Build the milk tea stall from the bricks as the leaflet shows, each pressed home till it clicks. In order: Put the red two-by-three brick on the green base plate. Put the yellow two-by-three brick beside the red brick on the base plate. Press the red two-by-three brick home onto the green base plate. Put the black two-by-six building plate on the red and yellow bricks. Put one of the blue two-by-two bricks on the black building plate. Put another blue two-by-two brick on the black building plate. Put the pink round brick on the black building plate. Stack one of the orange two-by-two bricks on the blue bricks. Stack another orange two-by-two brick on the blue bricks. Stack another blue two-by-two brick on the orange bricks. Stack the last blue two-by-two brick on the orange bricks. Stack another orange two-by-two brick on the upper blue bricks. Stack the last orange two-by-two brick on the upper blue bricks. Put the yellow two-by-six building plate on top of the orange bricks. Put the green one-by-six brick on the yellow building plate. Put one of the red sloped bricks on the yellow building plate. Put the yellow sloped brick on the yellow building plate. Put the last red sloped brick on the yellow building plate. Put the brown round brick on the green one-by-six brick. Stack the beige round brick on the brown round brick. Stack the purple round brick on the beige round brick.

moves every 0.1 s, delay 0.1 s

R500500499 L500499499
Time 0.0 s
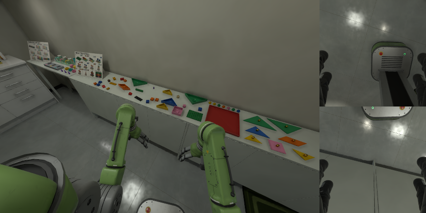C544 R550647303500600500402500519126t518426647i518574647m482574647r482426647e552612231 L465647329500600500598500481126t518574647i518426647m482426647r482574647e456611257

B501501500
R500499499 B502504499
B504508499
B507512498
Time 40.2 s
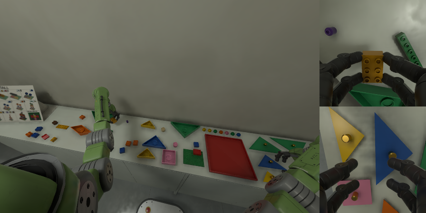C544 R675659297501600501516499599043t518471647i518530647m482529647r482470646e607607260 L411660382500600500431500428025t518520646i518479646m482479646r482520646e434609309

B501450500
B501454500
B500459500
B500463500
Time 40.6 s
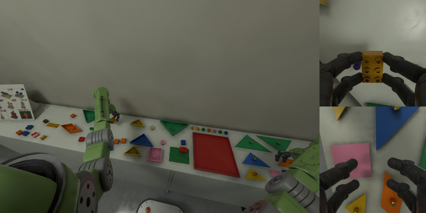C544 R674659297501600501516499599043t518471647i518530647m482529647r482470646e606607260 L411660382500600500431500428025t518520646i518479646m482479646r482520646e434609309

Lt500474488i500538479m500537480r500464481 B500468500
B500474500
B500480500
B500486500
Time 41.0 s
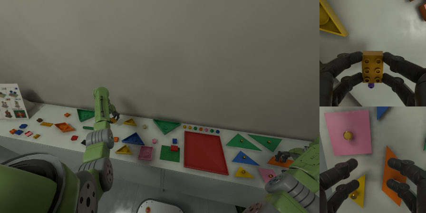C544 R674659297501600501516499599043t518471647i518530647m482529647r482470646e606607260 L411660382500600500431500428025t518520646i518479646m482479646r482520646e434609309

B500492500
hold
hold
hold
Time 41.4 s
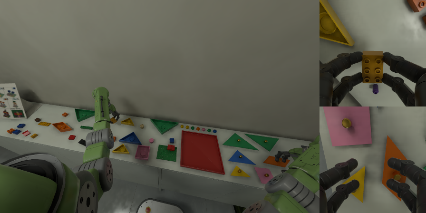C544 R674659297501600501516499599043t518471647i518530647m482529647r482470646e606607260 L411660382500600500431500428025t518520646i518479646m482479646r482520646e434609309

hold
hold
L510496494500499500500
L519494489500497500500
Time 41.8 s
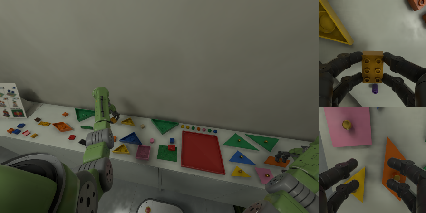C544 R675659297501600500516499599043t518471647i518530647m482529647r482470646e608607260 L411660382500600500431500428025t518520646i518479646m482479646r482520646e435609309

L530492483500495500500
L539491479500493500500
L548492475500492500500
L553493473499491499500
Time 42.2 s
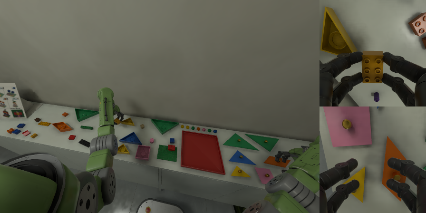C544 R675659297501600500516499599043t518471647i518530647m482529647r482470646e607607259 L423657376500600501436501423025t518520646i518479646m482480646r482520646e441612302

L555496472499491499500
L556498472499490499500
L556500472499490499500
L555500472499491499500
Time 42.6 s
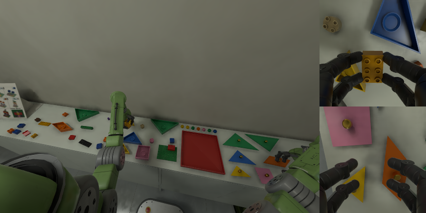C544 R675659297501600500516499599043t518471647i518530647m482529647r482470646e607607260 L446655365499600501447501415025t518520646i518479646m482480646r482520646e451615290

L555501472498491499500
L555501472499490499500
L555501471499490499500
L556502471499491499500
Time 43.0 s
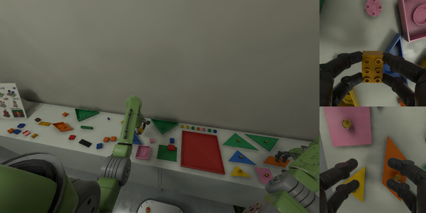C544 R675659297501600500516499599043t518471647i518530647m482529647r482470646e607607260 L470655353499600501459501409025t518520646i518479646m482480646r482520646e459614279

L555506472499491499500
L553510473499490499500
Re501499501 L548513475499491499500e511505492
L541515479499493499500
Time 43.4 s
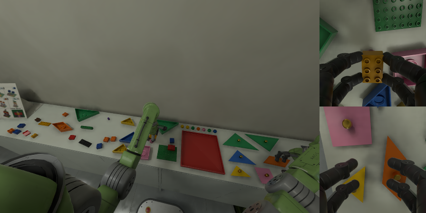C544 R675659297501600500516499599043t518471647i518530647m482529647r482470646e607607260 L493658342499600501472500404025t518520646i518479646m482480646r482520646e464613272

L532514484500494499500
L523512487500495499500
L515508490
L509505494500499499500
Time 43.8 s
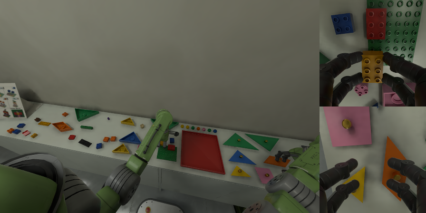C544 R674659297501600500516499599043t518471647i518530647m482529647r482470646e607606260 L507663335499600500481500402025t518520646i518479646m482480646r482520646e468615270

L504502497
hold
hold
hold
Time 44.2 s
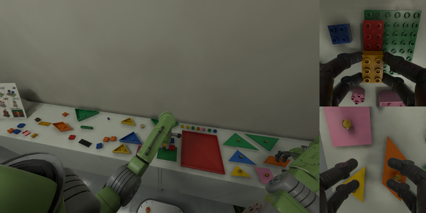C544 R674659297501600501516499599043t518471647i518530647m482529647r482470646e607606260 L510665333500600500482500402025t518520646i518479646m482480646r482520646e468615270

hold
hold
L498499500
hold
L498499499
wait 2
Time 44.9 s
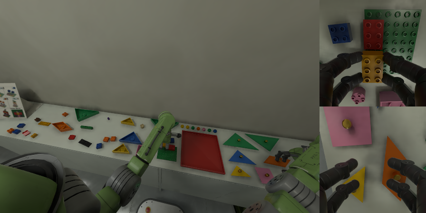C544 R674659297501600500516499599043t518471647i518530647m482529647r482470646e607606260 L510664333500600500482500402025t518520646i518479646m482480646r482520646e468615270

L497501499
L496503499500499500500
L496507499
L498510499
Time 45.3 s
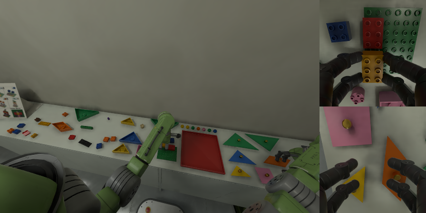C544 R674659297501600501516499599043t518471647i518530647m482529647r482470646e607606260 L509665333500600500483500401025t518520646i518479646m482480646r482520646e468616269

L499510499
L500508499
L501505499
L502503499
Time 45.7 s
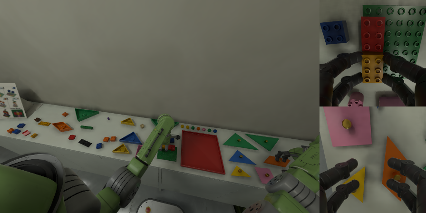C544 R675659297501600501516499599043t518471647i518530647m482529647r482470646e607606260 L509670333500600500483500401025t518520646i518479646m482480646r482520646e468617269

L500503499
L499503499
hold
L498500498
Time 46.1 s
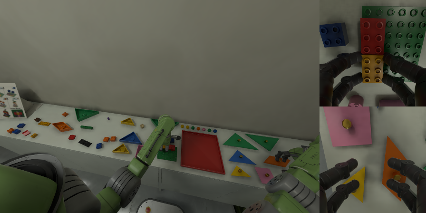C544 R674659297501600501516499599043t518471647i518530647m482529647r482470646e607606260 L510671333500600500483500401025t518520646i518479646m482479646r482520646e468618269

L498500499
L499500501
hold
L499501499
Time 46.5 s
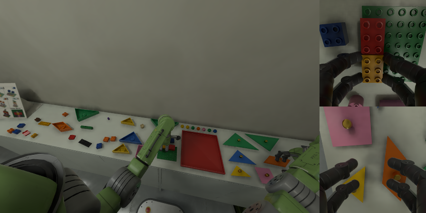C544 R675659297501600501516499599043t518471647i518530647m482529647r482470646e607606260 L510671333500600500483500401025t518520646i518479646m482480646r482520646e468618269

L499504499
L499506499
L499508499
L499511499
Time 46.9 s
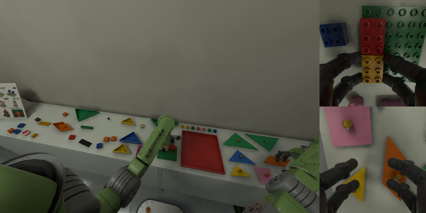C544 R675659298501600501516499599043t518471647i518530647m482529647r482470646e607606261 L510671334500600501483501401025t518520646i518479646m482480646r482520646e468618270

L499512499
L498513498t500474487i500537480
L498515498
L498517498
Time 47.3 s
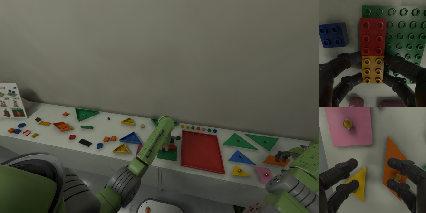C544 R675659298501600501516499599043t518471647i518530647m482529647r482470646e607606261 L510672335500600501483501401025t518520646i518479646m482480646r482521646e468619270

L498517498
L498517498
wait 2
L498508498t500486495i500520493m500519493r500480493
L498501498t500499500i500501500m500501500r500499500
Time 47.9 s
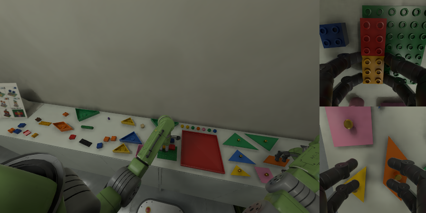C544 R675659298501600501516499599043t518471647i518530647m482529647r482470646e607607262 L510672335501600501483501401025t518520645i518480645m482480645r482521645e468619271

L498500498t500501500i500500501m500500501r500501500
L498500498t500502500i500499500m500499500r500501500
L498498498t500501500i500499500m500499500r500501500
L500495498t500502500i500498500m500498500r500502500
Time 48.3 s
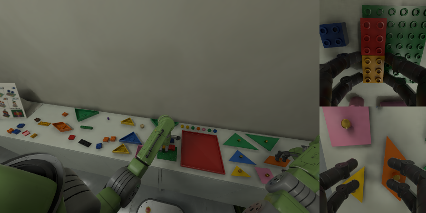C544 R674659297501600500516500599043t518471647i518530647m482529647r482470646e607606260 L510672333500600500483500401030t518523646i518478646m482478646r482523646e467618269

L507494498500499500500i500499500
L515495497
L523497497i500498500m500498500
L525500496t500501500m500497500r500501500
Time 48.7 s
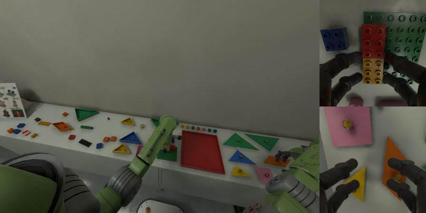C544 R675658297501600501516499599043t518471647i518530647m482529647r482470646e607606260 L513670333500600500484500401033t518525646i518476646m482476646r482525646e469617270

L519502497t500502500i500497500r500502500
L510503498m500498500
L503502499t500501501r500501501
Lt500501501m500499500
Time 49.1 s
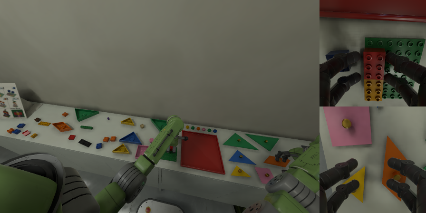C544 R674659297501600500516499599043t518471647i518530647m482529647r482470646e606606260 L521671332499600500484500401037t518526646i518474646m482474646r482527646e473616272

hold
hold
L499500498t500497500i500502500m500502500r500497500
L499500497t500495500i500504500m500504500r500495500
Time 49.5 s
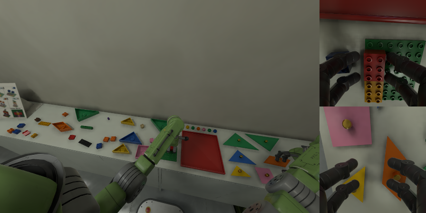C544 R674659297501600501516499599043t518471647i518530647m482529647r482470646e607606260 L521671332500600500484500401039t518527647i518473646m482473646r482527647e473616272

Lt500495500r500495500
Lt500495500i500504500m500504500r500495500
Lt500495500i500504500m500504500r500495500
L499499499t500499500i500501500m500500501r500499500
Lt500490496i500515495m500515495r500484494
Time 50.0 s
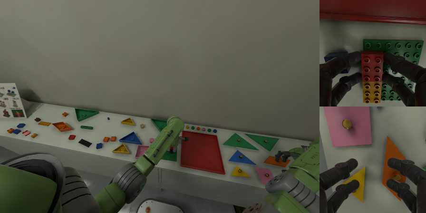C544 R674659297501600501516499599043t518471647i518530647m482529647r482470646e607606260 L521671331500600500484500401029t518521647i518476647m482476647r482522647e473616271

L499500499t500480491i500530487m500530487r500470486
L499502499t500472486i500540479m500540479r500461478
L499503499i500538480m500538480r500462479
L498505499t500474487r500463480
L498508499
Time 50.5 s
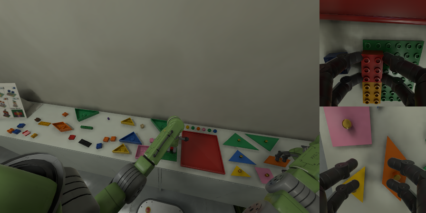C544 R674659297501600501516499599043t518471647i518530647m482529647r482470646e607606260 L521672331500600500484500401025t518519646i518478646m482478646r482519646e473616271

L498510499
L498513499
Re501499500 L498515499e500509500
L498517499
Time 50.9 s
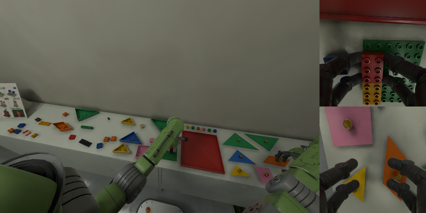C544 R675659298501600501516499599043t518471647i518530647m482529647r482470646e607606261 L522672332500600501484501401025t518520646i518479645m482479645r482520646e473617273

L498518499
L498519499
L498520498501499500500
L498519497503499500500
